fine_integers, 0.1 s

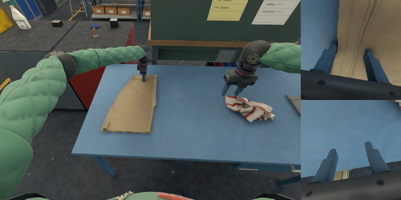R 586 -379 1033, -1 0 -100, -4 -100 0, 50. L 940 45 815, -7 1 -100, -100 4 7, 49. Base. Head 0 50. Camera 140 -5 1522, 64 0 -77, 0 -100 0
58571,-37915,103263,-31369,674,103,4990,94002,4538,81497,21435,-22319,-838,4878,0,0,0,9,8725

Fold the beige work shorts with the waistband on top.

58593,-37922,103263,-31366,674,99,4990,93637,4534,81111,21433,-22317,-863,3878,-3,-2,1,11,8724
